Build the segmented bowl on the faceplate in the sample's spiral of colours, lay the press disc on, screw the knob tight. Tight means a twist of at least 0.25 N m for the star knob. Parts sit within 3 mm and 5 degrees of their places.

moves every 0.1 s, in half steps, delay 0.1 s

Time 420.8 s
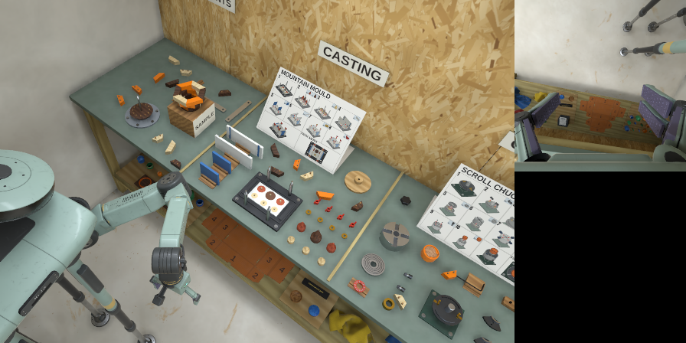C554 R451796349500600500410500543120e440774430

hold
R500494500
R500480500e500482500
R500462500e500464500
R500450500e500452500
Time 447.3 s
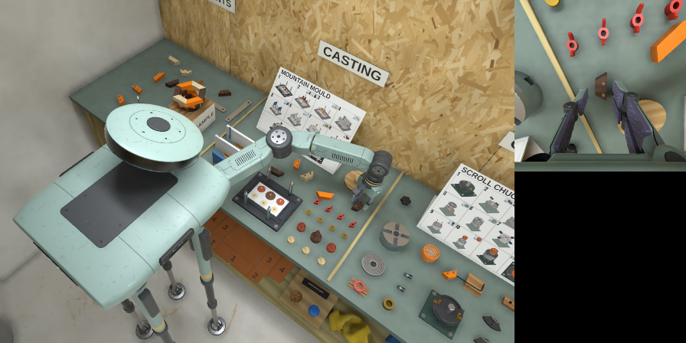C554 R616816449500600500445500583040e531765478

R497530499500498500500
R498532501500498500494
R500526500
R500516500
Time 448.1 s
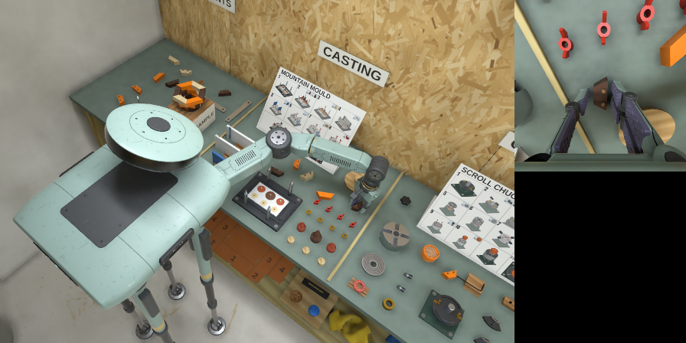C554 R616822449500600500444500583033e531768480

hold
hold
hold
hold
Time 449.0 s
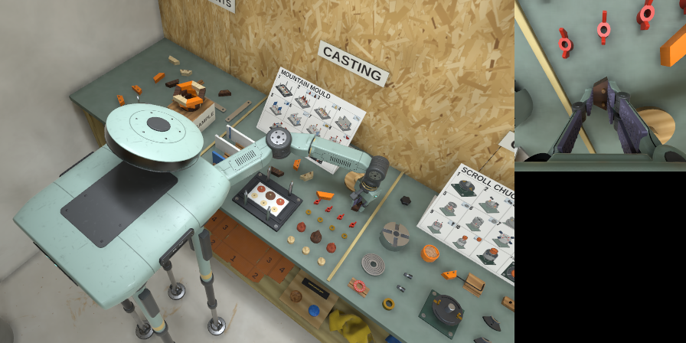C554 R616822449500600500444500583021e531767480

R499432498
R499404498
R500388500
R496392505500498500500
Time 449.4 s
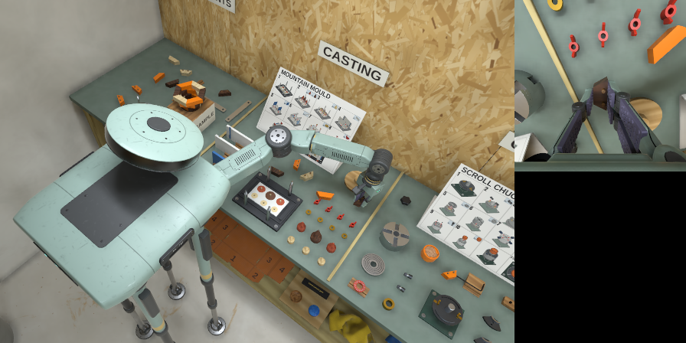C554 R615807449500600500444500583021e531760476

R480406524500484500500
R457424548500470500500
R434438576500454500500
R419452590500444500500
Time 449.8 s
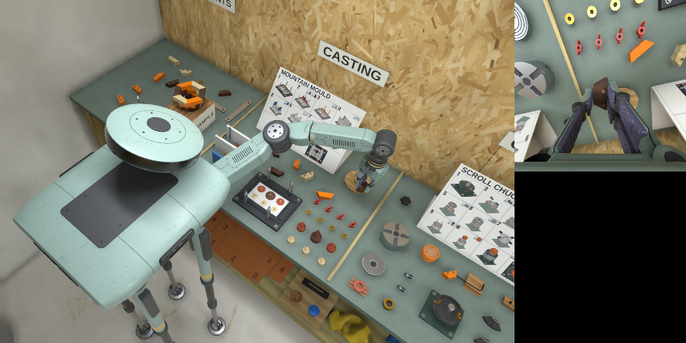C554 R608787458501600500429501570021e523751481

R409464596499438503500
R403470598499434503500
R402478596499434503500
R397482596499432503500e395484563
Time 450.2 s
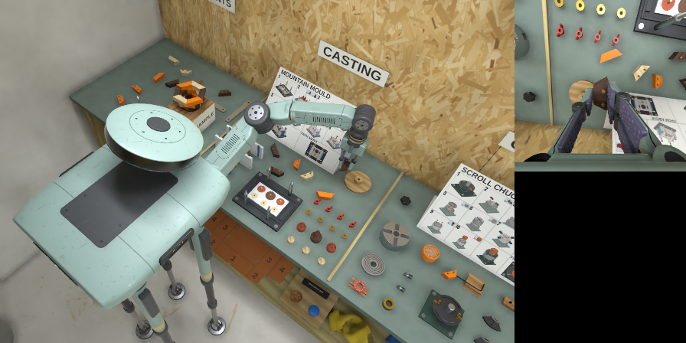C554 R589780477501600500405501532021e504745496

R396484595498432501500e396496560
R395486593498430501500e394496549
R392488591499430503500
R390490589499430503500
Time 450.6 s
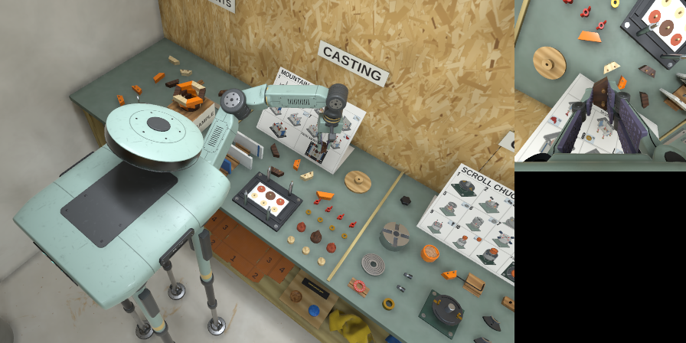C554 R570778494501600500400501491021e481743506

R388490586501430502500e392508531
R389492583500430500500e395514525
R385494583500428500500
R384494579498430501500
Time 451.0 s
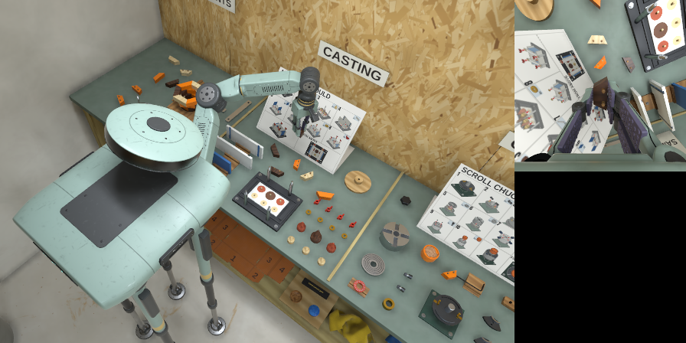C554 R547776511501600500417501444021e458744511

R384494574499432503500
R381496574499430503500
R378496573501428502500
R380496568500432500500
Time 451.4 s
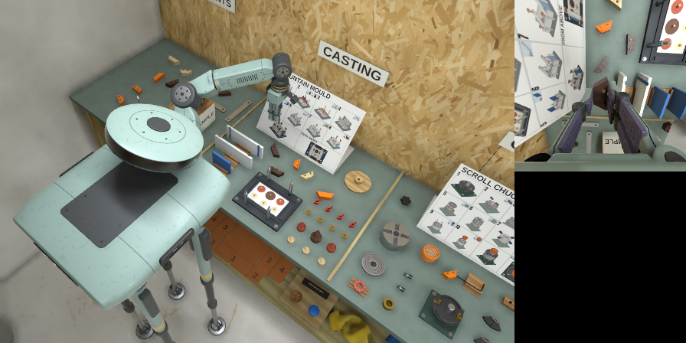C554 R523775527500600500454500411021e437742507

R376496565500430500500
R375498564498430501500
R374498562499430503500e425514474
R378498557501432502500e435528482
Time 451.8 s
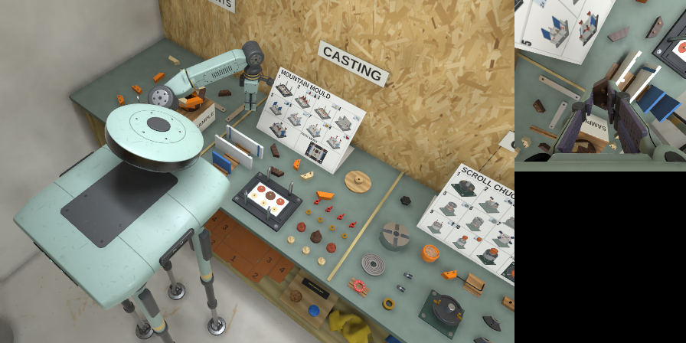C554 R495774541501600500507500400021e420743501

R372498556501430502500e436532481
R372496551501432502500e441528478
R370496548500432500500e448520476
R371498547500432500500e453516473
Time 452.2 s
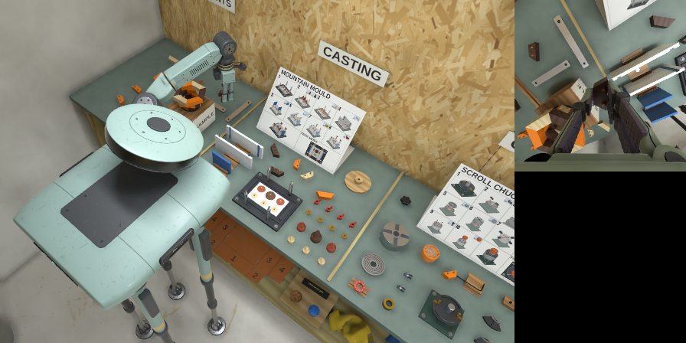C554 R468773552501600500554500416021e407749496

R368498544499430503500e458516474
R366498543499430503500e464506473
R366496538501432502500e468506475
R365496537501432502500e474506476
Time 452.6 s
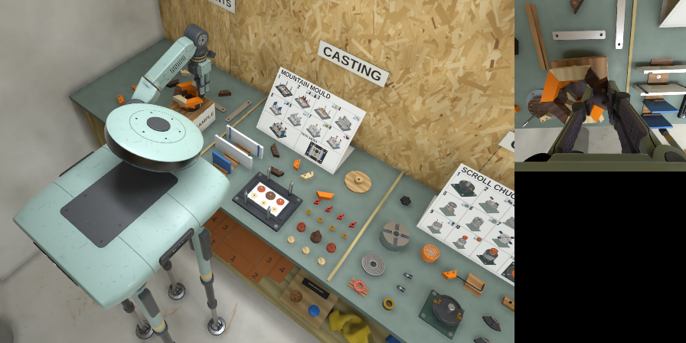C554 R444773560500600499585499447021e399751491

R369498532501434502500
R366498531501434502500
R367502528501434502500
R368512526501436502500
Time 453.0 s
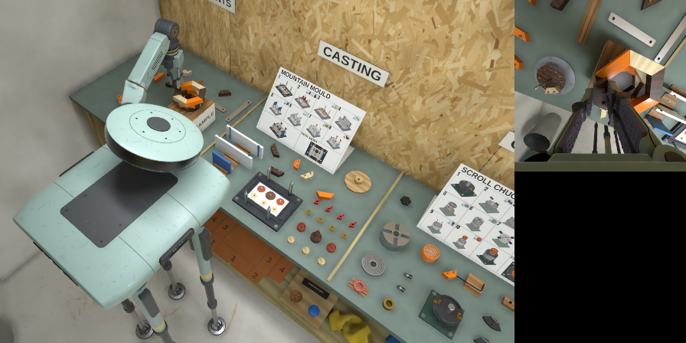C554 R413772567501600500600499498021e396751488

R377534522501442502500
R391560518501448502500
R421590513501462502500
R456606509501480502500
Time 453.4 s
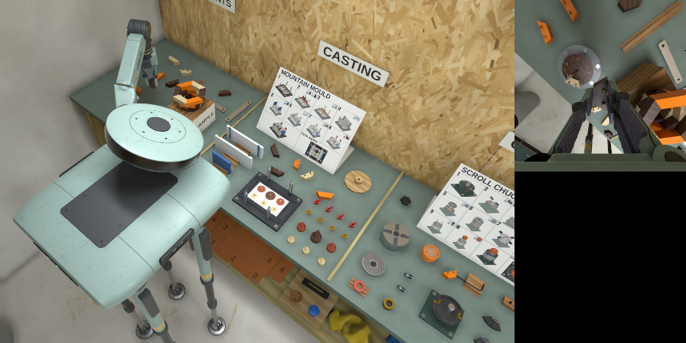C554 R392781570501600500595499532021e392756487

R483598503501492502500
R497578502
R503558501500500500500e486514490
R503546501e492504491
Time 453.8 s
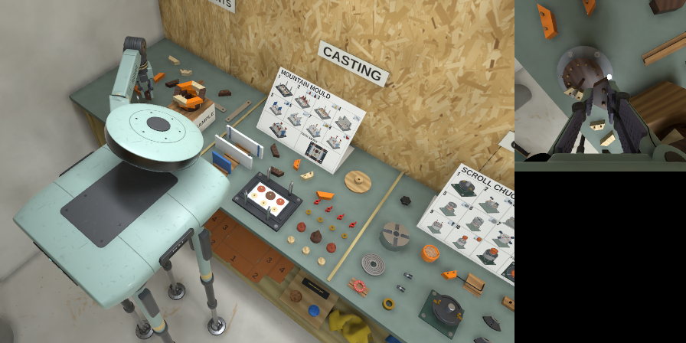C554 R388801571500600500593500538021e387764484

R500532500
R500522500
hold
hold
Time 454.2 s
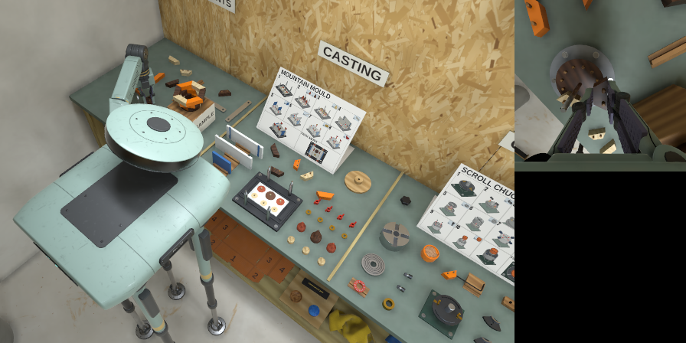C554 R388806571500600500593500538021e386765483

R500500500
hold
R500502500
R497510499
R494518499
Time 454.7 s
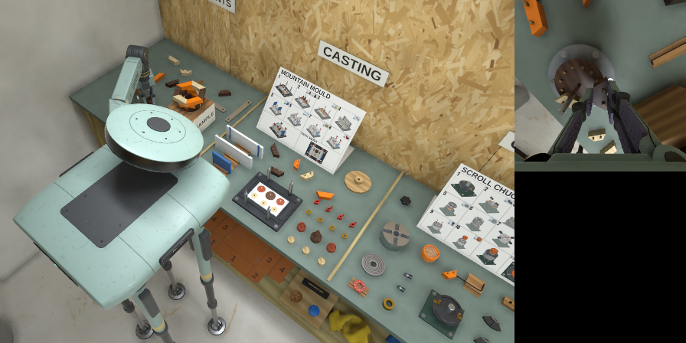C554 R388807571500600500593500538021e385765483

R492524498
R493526497
R496524498
R497520499
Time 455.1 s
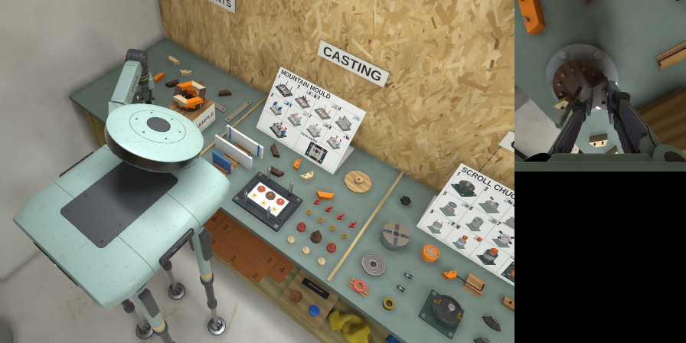C554 R387812570500600500593500538021e384768482

R498514501
R500514500
hold
hold
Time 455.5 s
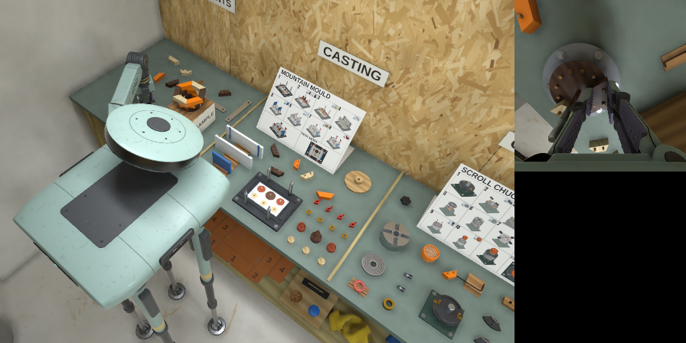C554 R387814570500600500593500538021e384769481

R500504500500500500510
R500504500500500500505
hold
hold
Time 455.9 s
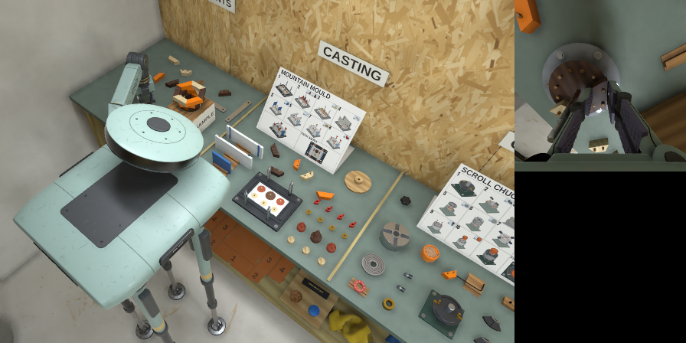C554 R387815570500600500593500538026e384769481

R500496500
R500482500
R501460502
R501434502
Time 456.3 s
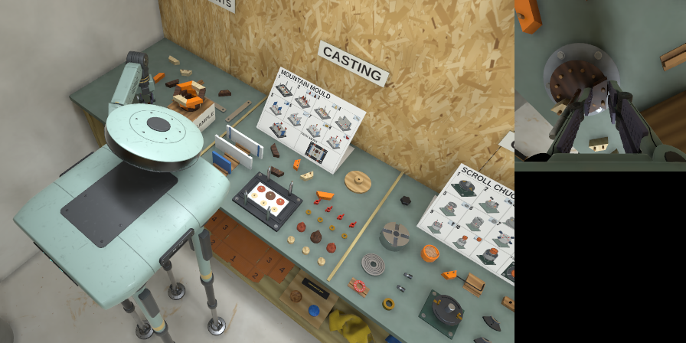C554 R387809571500600500593500538026e384767482

R502410499
R499396498
R496398493
R485420479
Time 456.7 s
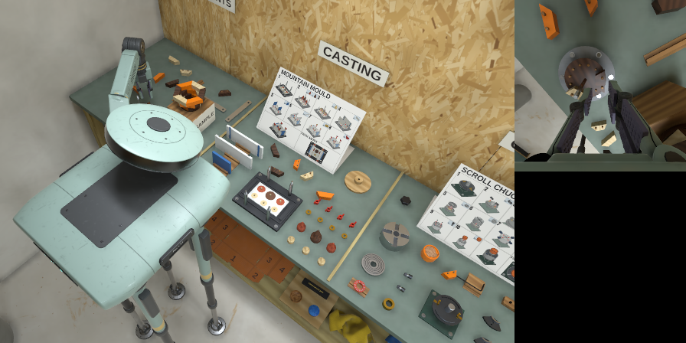C554 R387789569500600500593500538026e389757484

R473452465
R470490462
R475516471
R486528485
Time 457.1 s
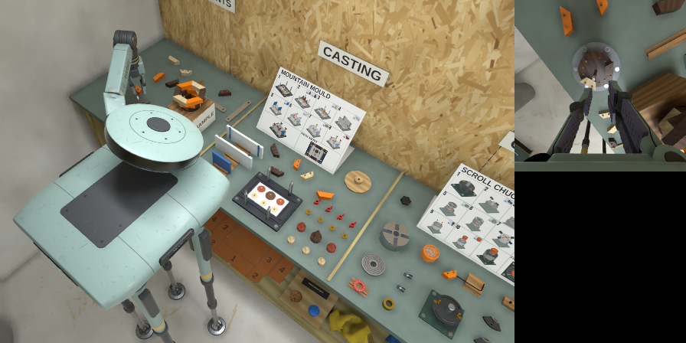C554 R382787563500600500593500538026e386755478

R494522494
R499512498
hold
hold
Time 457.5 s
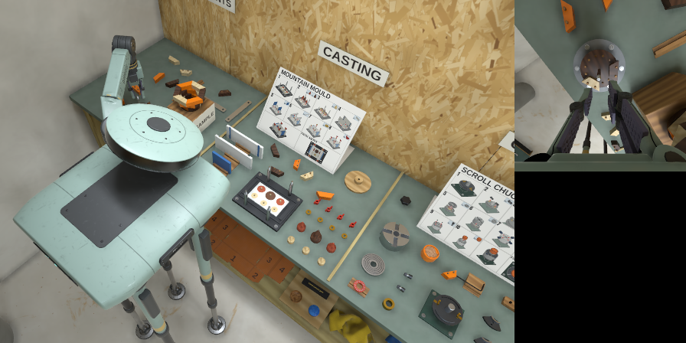C554 R381790562500600500593500538026e385757477

hold
B500497500
B500494500
R502500499 B500489500
B500484500
B500480500
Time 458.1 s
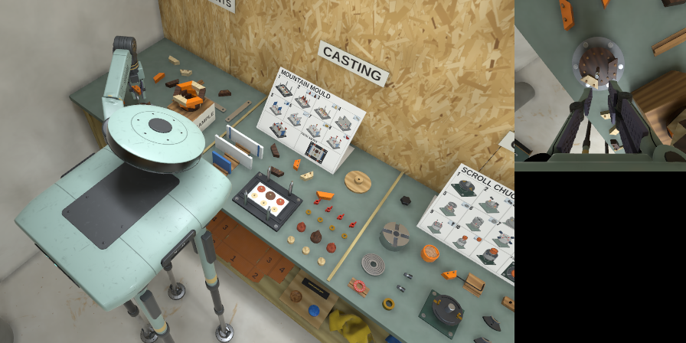C554 R383790561500600500593500538026e388757474

B500476499
B500472499
B501468500
B501464500
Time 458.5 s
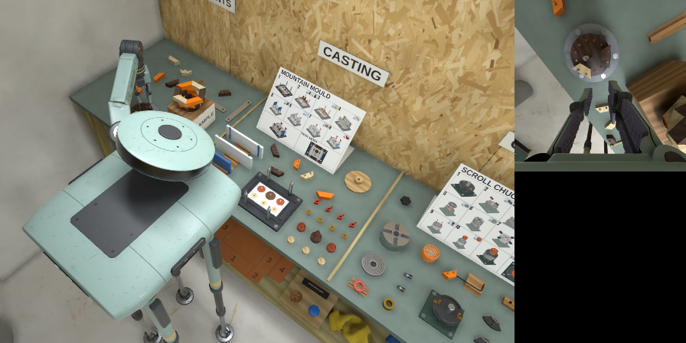C554 R393790553500600500593500538026e397757468

B500462499
B500459499
B500457500
B501456500
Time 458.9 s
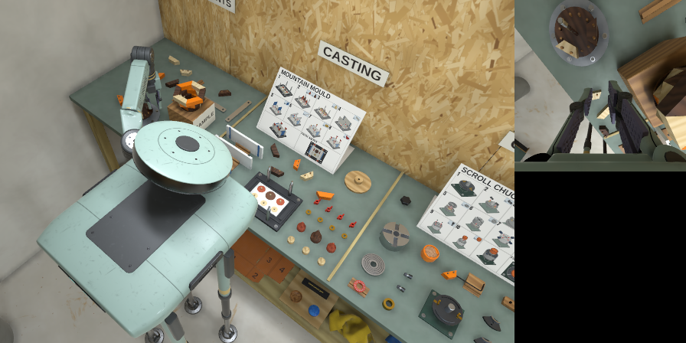C554 R405790545500600500593500538026e410757458

B500455499
B500454499
B500453499
B501454499
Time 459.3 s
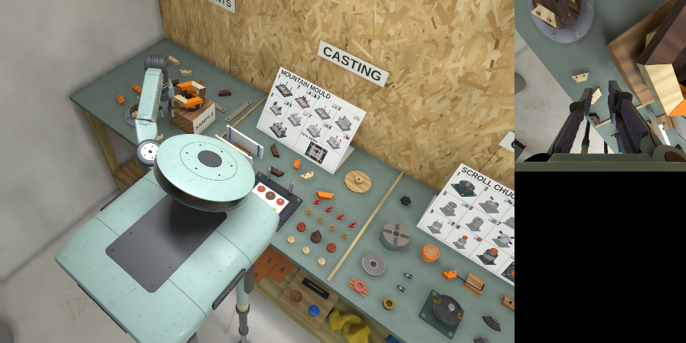C554 R420790533500600500593500537026e425757446

B501455499
B501456500
B500458500
B500460500
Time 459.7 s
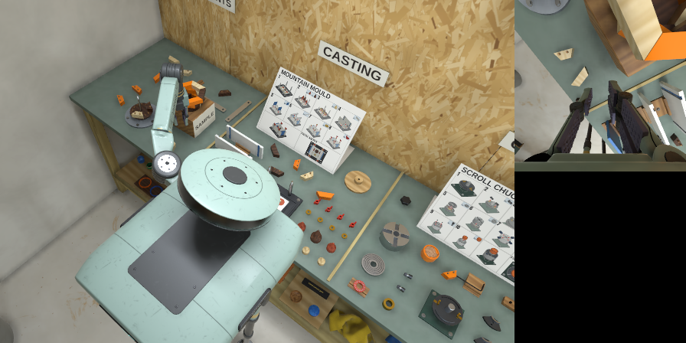C554 R435790522500600500593500537026e440757435

B500462499
B500465499
B500469499
B500472500
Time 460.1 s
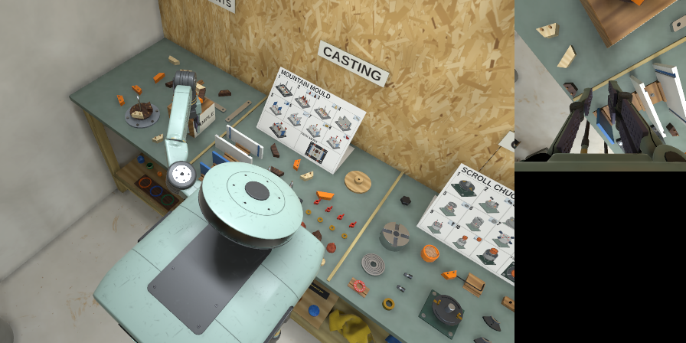C554 R449790512500600500593500537026e452757426

B501476500
B501480500
B500485500
B500490500
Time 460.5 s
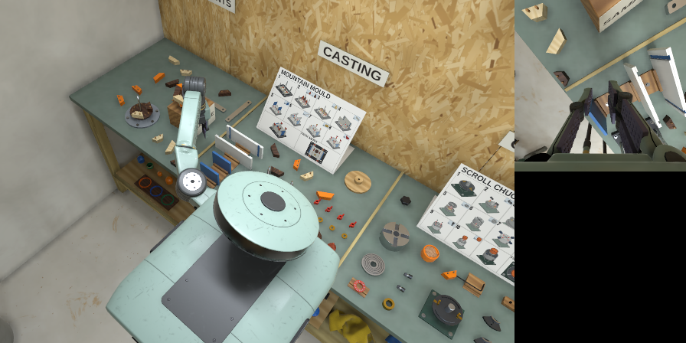C554 R455790508500600500593500537026e459757421

B500494500
hold
hold
hold
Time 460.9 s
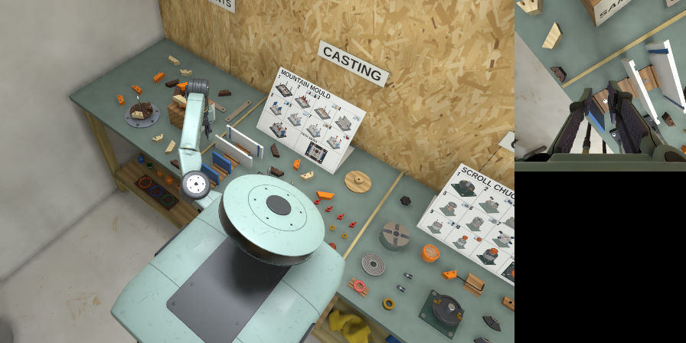C554 R457790506500600500593500537026e460757420

hold
hold
R503486498500502500500
R512472493500508500514
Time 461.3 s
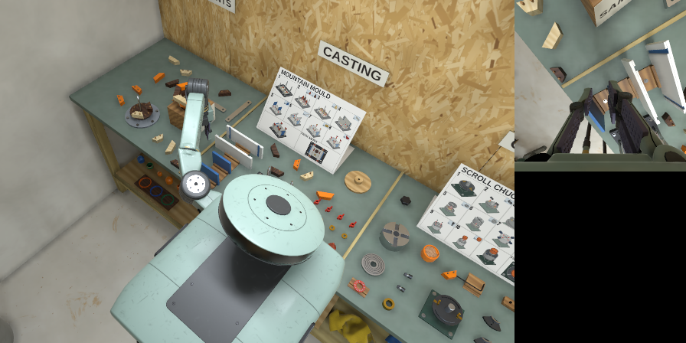C554 R457788506500600500593500536026e460756420

R540456477500524500500
R570452461500542500500
R595456448500558500500
R612468438500568500500e484500470
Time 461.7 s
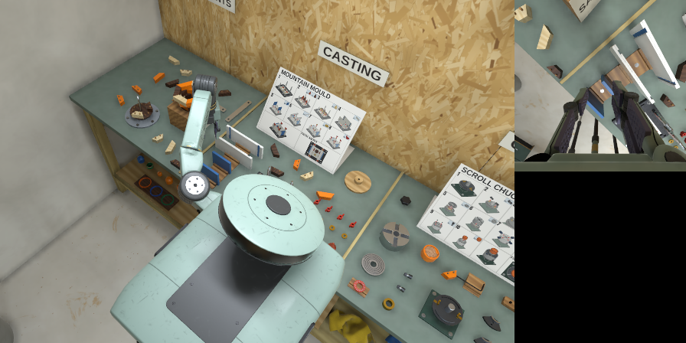C554 R469780499500600501599500511040e459752416

R619478433500572500500e485502476
R622486434499574498500e492496484
R622490431497574499500
R624494430497576499500
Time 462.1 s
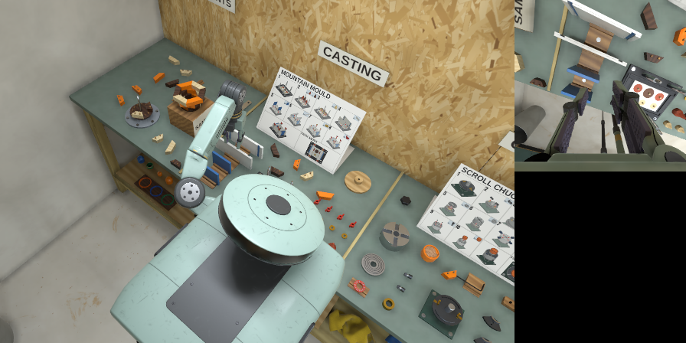C554 R494776486499600501592501461040e457752411

R623496433497576499500
R623500433498574497500e512496519
R625502432498576497500e518494524
R622502431499574498500
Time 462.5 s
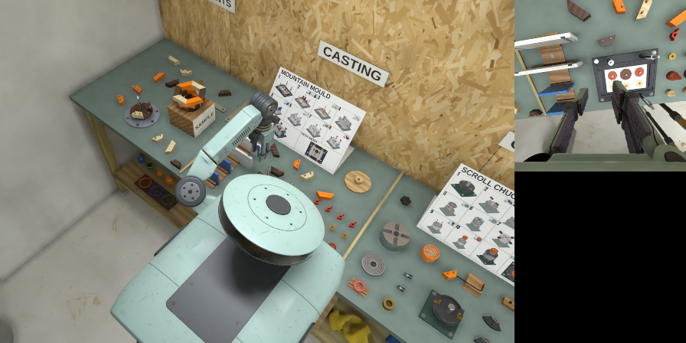C554 R522776470499600501554501416040e459751415

R625504432497576499500
R626506434497576499500
R623506433499576498500
R622506434499574498500
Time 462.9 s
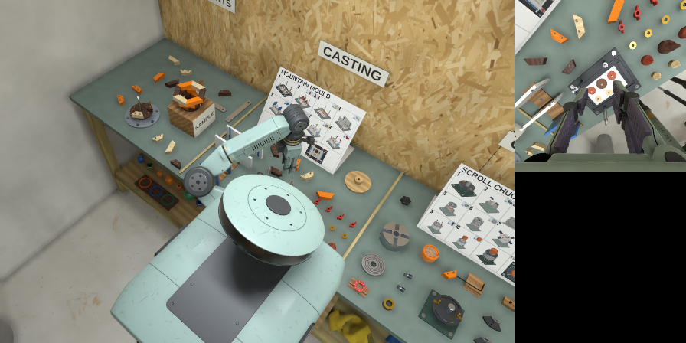C554 R543777459499600501511501401040e467751426

R625508432499576498500
R623508433497572499500
R623508433497574499500e598488571
R623510433499574498500e607488566
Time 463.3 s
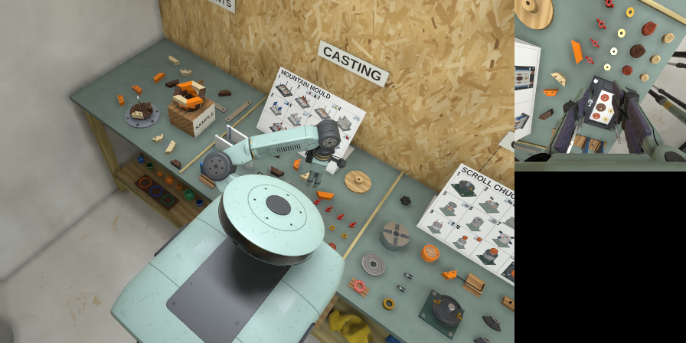C554 R572779443499600501453500412040e485749442

R623512433499574498500e618490561
R623512433499574498500
R623512433499574498500
R623512433499574498500
